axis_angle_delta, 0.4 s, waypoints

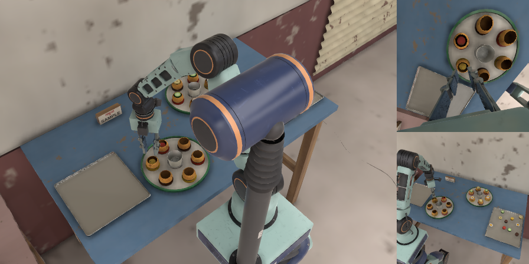R 479 78 113, 0 1 -100, -75 -66 0, 29. Base. Camera -346 497 1217, 52 -41 -75, -63 -78 -1

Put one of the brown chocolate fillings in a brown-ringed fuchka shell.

position: 0.0 0.0 0.0
base: 0.0 -1.1 0.0
